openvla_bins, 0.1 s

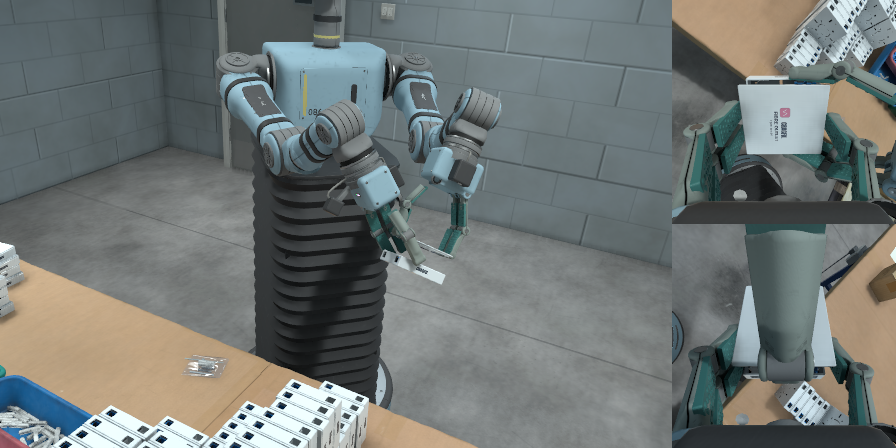R 113 45 924, 46 86 22, 28 10 -96, 78. L 144 24 930, -39 92 -4, -87 -39 -29, 83. Camera 699, 4 -90 -43

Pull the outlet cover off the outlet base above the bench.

128 128 128 128 128 128 156 129 127 128 128 128 128 157
